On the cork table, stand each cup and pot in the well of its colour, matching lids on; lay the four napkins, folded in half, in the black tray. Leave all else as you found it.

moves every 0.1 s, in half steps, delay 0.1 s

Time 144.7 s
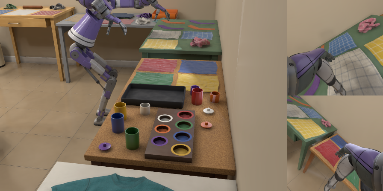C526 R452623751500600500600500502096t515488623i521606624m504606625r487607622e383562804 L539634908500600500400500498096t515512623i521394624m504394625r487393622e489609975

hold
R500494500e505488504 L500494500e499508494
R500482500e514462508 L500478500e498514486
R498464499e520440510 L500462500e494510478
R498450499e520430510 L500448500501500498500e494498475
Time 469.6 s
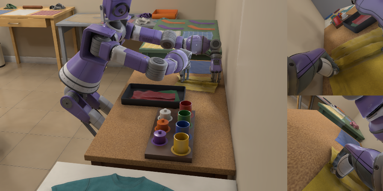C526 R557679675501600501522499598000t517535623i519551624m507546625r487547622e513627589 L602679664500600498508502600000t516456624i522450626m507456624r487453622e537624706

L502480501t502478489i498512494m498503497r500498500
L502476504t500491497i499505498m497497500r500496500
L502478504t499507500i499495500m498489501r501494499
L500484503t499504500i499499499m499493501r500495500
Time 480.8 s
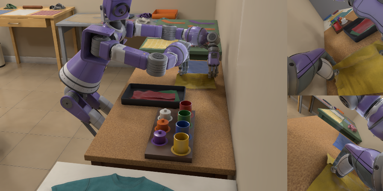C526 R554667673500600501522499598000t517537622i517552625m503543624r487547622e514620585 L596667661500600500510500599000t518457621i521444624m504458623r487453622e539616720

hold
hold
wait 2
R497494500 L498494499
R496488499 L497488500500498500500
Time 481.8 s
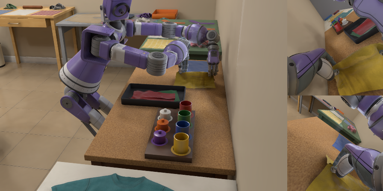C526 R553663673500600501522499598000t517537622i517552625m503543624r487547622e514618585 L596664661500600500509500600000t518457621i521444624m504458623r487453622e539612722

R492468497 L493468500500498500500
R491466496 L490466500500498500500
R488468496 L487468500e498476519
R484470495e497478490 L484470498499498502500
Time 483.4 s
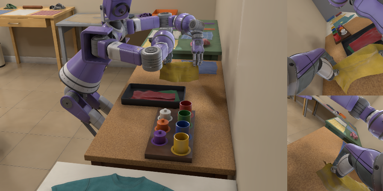C526 R529646668500600500519500598000t517537622i517552625m503543624r487547622e507608572 L571647658500600500502500600000t518457621i521444624m504458623r487453622e534601744

R480498497 L482498497t500481490
R487498498 L487498498e499488502
Le499492502
hold
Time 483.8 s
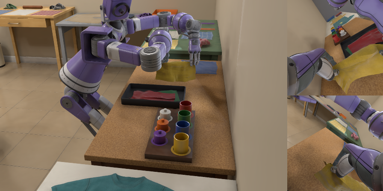C526 R524646667500600500519500598000t517537622i517552625m503543624r487547622e506608571 L567646658500600500502500600000t518457621i521444624m504458623r487453622e533599745

hold
hold
hold
B499500500
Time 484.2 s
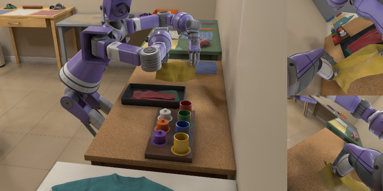C526 R524646667500600500519500598000t517537622i517552625m503543624r487547622e506608571 L567646658500600499502501600000t518457621i521444624m504458623r487453622e533600746

B490498500
L499500502500498500500 B476495500
L493496500 B461493500
R490496500 L491494498501500498500 B451491500
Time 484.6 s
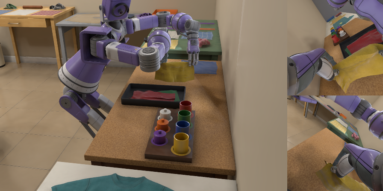C526 R521646667499600500519500598000t517537622i517552625m503543624r487547622e502608571 L564646658499600499501501600000t518457621i521444624m504458623r487453622e529600746

B451491500
B460492501
B476496501
hold
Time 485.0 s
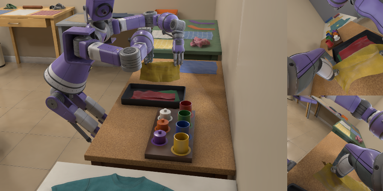C526 R500645667500600500519500598000t517537622i517552625m503543624r487547622e483608571 L542645657500600500501500600000t518457621i521444624m504458623r487453622e509599745

hold
hold
L500500500
hold
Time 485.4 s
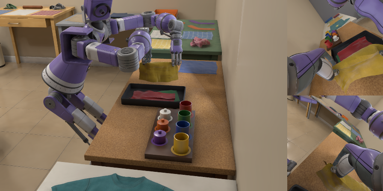C526 R499646667500600500519500598000t517537622i517552625m503543624r487547622e481608571 L542646658500600500501500600000t518457621i521444624m504458623r487453622e507599745

hold
hold
hold
hold
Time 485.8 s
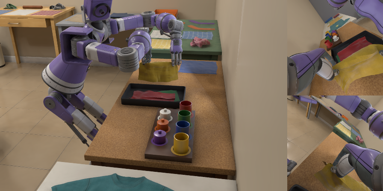C526 R499646667500600500519500598000t517537622i517552625m503543624r487547622e481608571 L541646658500600500501500600000t518457621i521444624m504458623r487453622e507599745

hold
hold
hold
hold
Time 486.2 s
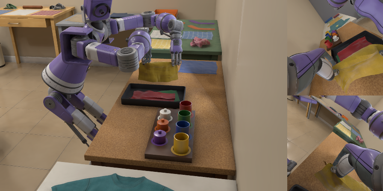C526 R498646667500600500519500598000t517537622i517552625m503543624r487547622e481608571 L541646658500600500501500600000t518457621i521444624m504458623r487453622e507599745

hold
hold
hold
hold
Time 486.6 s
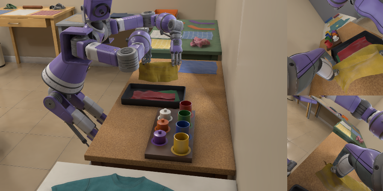C526 R498646667500600500519500598000t517537622i517552625m503543624r487547622e481608571 L541646658500600500501500600000t518457621i521444624m504458623r487453622e507599745

hold
hold
hold
hold
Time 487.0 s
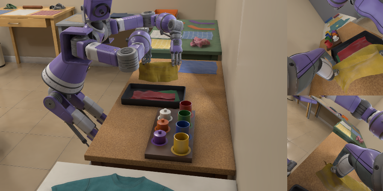C526 R498646667500600500519500598000t517537622i517552625m503543624r487547622e481608571 L541646658500600500501500600000t518457621i521444624m504458623r487453622e507599745

hold
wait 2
R499502494 L499504494
R497506488 L498506489
R496512479 L497512480
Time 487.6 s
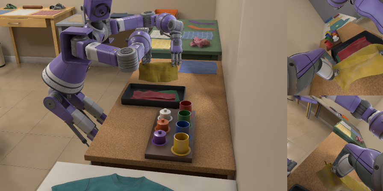C526 R498646666500600500519500598000t517537622i517552625m503543624r487547622e481608571 L541646657500600500501500600000t518457621i521444624m504458623r487453622e507599745

R495514474 L495514474
R494516471 L494516471
R494516468 L495516469
R492516467 L495516466
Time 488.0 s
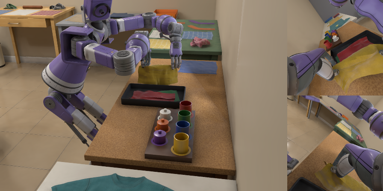C526 R497649660500600500519500598000t517537622i517552625m503543624r487547622e475611565 L540649651500600500501500600000t518457621i521444624m504458623r487453622e509601741

R493514465 L493514465
R493510465 L493510465
R492510464 L493508465
R492508464 L493506465e506496475
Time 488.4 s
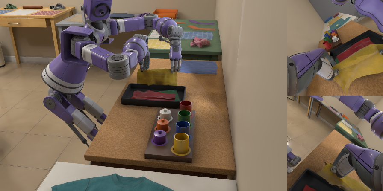C526 R496651654500600500519500598000t517537622i517552625m503543624r487547622e471612561 L539652645500600500501500600000t518457621i521444624m504458623r487453622e511602736

R493506462 L493506465e507490470
R493504462 L495504464e506496472
R493506465 L492506464e506502472
R493506465 L493508465e507502468
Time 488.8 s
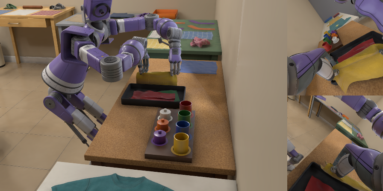C526 R494653646500600500519500598000t517537622i517552625m503543624r487547622e463613555 L538653638500600500501500600000t518457621i521444624m504458623r487453622e512601730

R493508465 L493508465
R495508466 L494508468
R494512471 L494512471
R495512474 L496512475
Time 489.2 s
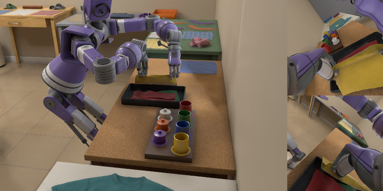C526 R493654639500600500519500598000t517537622i517552625m503543624r487547622e456613551 L536655631500600500501500600000t518457621i521444624m504458623r487453622e513602724

R495514476 L495514476
R495516476 L496516479
R496518479 L496518479
R496516479 L496518479
